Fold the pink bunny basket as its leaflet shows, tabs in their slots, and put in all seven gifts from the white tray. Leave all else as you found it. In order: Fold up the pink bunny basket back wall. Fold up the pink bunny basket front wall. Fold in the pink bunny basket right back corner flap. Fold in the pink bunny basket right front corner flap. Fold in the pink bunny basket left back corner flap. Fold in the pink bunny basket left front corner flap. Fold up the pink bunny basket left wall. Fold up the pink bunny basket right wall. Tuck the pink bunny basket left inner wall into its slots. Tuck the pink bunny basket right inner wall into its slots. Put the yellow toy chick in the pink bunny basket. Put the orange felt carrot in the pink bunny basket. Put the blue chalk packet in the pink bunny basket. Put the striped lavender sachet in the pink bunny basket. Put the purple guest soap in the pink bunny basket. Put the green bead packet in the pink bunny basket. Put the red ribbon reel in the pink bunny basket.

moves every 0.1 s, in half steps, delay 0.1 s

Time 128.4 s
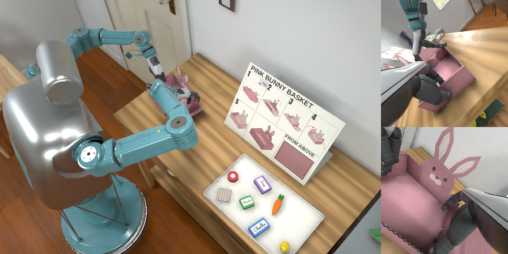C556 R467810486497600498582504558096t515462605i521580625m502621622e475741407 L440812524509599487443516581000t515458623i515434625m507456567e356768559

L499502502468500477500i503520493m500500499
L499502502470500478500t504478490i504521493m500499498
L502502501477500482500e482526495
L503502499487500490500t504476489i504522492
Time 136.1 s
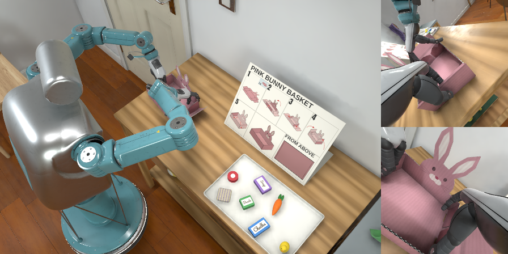C556 R467810486497600498581504558096t513462605i521580625m503622622e475741407 L441813523502600500443501582000t518460624i517440623m507455559e360764558

L497540503i499499500
L497540503t498492498
Lm500500505
L503504503500500500500i500499500
hold
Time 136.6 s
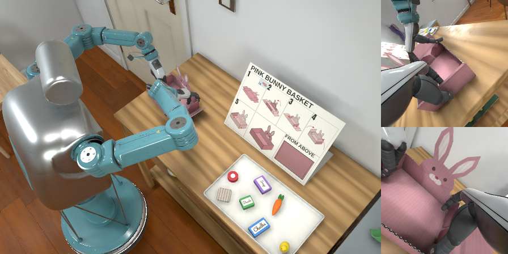C556 R467810486497600498581504558096t513462605i521580625m503622622e475741407 L441813523502600501443501582000t517462625i516439624m507455558e360765558

R500516500
Rm503503500
Rm505503500 Lm500500503
Rm506502501
Rm505500501
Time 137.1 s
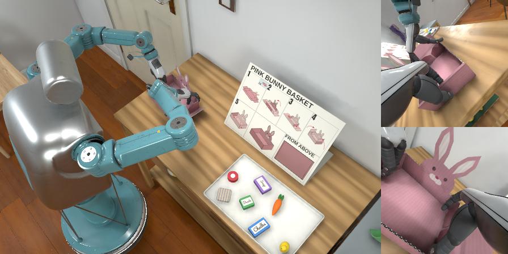C556 R467810486497600498581504558096t513462605i521580625m504625621e475741407 L441813523503600500443501582000t517461625i516438624m507455561e359765558

Rm502496502 L502516501499500504500
Rm499492503 L500534500500500506500
L500542500499498508500t499493497
L497542501
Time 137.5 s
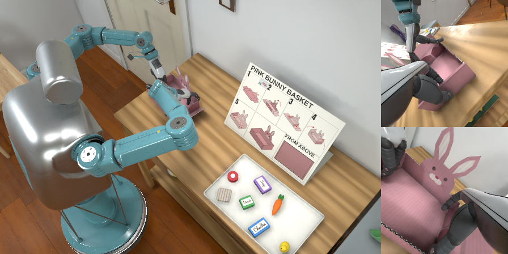C556 R467810486496600498582504558096t513462605i521580625m507626621e475741407 L442813523503600500443502582000t517461625i516438624m507454560e360765558

Rm495497500 Lt499492497
R501518503m493496501
Rm492495501
Rm494494502
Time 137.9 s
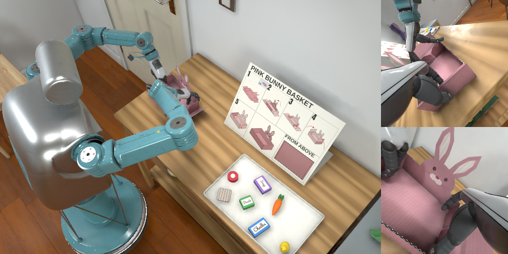C556 R467810486496600498581504558096t513462605i521580625m504625621e475741407 L442814523502600500442501582002t517463625i516438624m507455559e360765558

Rm497493503
Rm501493504
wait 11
R503514499m502500500 L499524502499500504500t499492498m499500503
R503506499t501500500m501500500 L502510501499500502500t498501500i499493502
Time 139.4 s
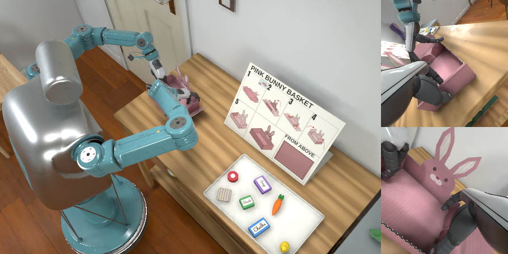C556 R467810486497600498581504558096t513462605i521580625m502624622e475741407 L442814523502600500442501582001t517463625i516438624m507455559e360765558

R502486501t499500500m499500500 L502504501t498526503i499474504m500503508
R502462501t499500500i500501500m499500500 L502500501t499542500i500464501m500502510
R503442497504498495500i500503500m499501499 L500490500t500544497i501467497m500501512
R504438491504492495500t501500500i500513500m501505493e498466473 L499480502i501480496m500499511
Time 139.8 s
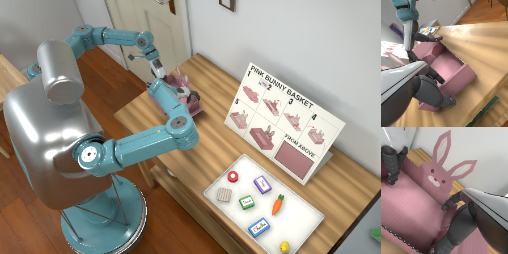C556 R467807486497600498581503558096t512463606i521580625m502625621e475740406 L442813523502600500442501582033t515484627i515414628m507457564e360765558

R507434481505484493500t502500500i500520500m501506491e498464454 L502458501m500499508e504474501
R510434474507478492500t502501500i500530493m501507489e499470437 L502438501m500499503e504464501
R512434468508474490500i500525491m501504492 L500428500e504462501
R512442470507474492500t501501501i500524486m501501496 L500436500m500500499e504468501
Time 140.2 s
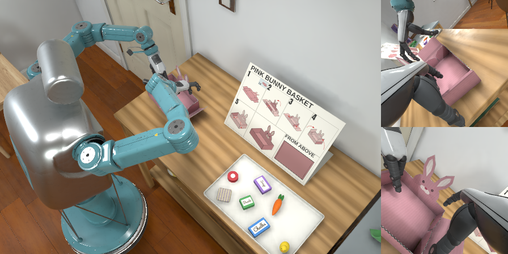C556 R469792483502600502575497566096t514463606i521602624m503630612e475732397 L442804523501600500442501582071t516511623i516394624m506456575e361760558

R507464483504484495500i500518487 L500460500
R502488494i500512490
R500502500500500500500m500499500
hold
